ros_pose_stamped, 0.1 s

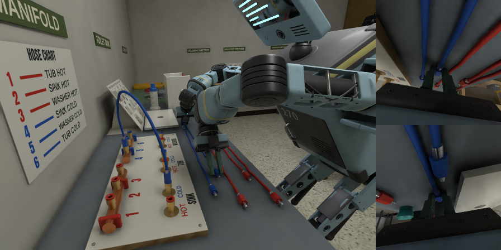R 485 -484 16, 2 -57 -82, 100 3 1, 19. L 467 81 16, -2 58 -82, -100 -4 -1, 19. Base. Camera 649 643 380, -15 -94 -32, -98 18 -4
right_pose: {position: {x: 0.4846, y: -0.4838, z: 0.0156}, orientation: {x: 0.664, y: 0.686, z: -0.205, w: 0.216}}
right_gripper: {position: 0.0192}
left_pose: {position: {x: 0.4669, y: 0.0807, z: 0.0156}, orientation: {x: -0.687, y: 0.661, z: 0.216, w: 0.212}}
left_gripper: {position: 0.0192}
base: {forward: 0.0000, left: 0.0000, turn_left: 0.000}

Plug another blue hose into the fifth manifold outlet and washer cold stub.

right_pose: {position: {x: 0.4856, y: -0.4840, z: 0.0147}, orientation: {x: 0.664, y: 0.686, z: -0.205, w: 0.216}}
right_gripper: {position: 0.0000}
left_pose: {position: {x: 0.4688, y: 0.0816, z: 0.0137}, orientation: {x: -0.688, y: 0.662, z: 0.213, w: 0.209}}
left_gripper: {position: 0.0001}
base: {forward: 0.0001, left: 0.0001, turn_left: 0.000}
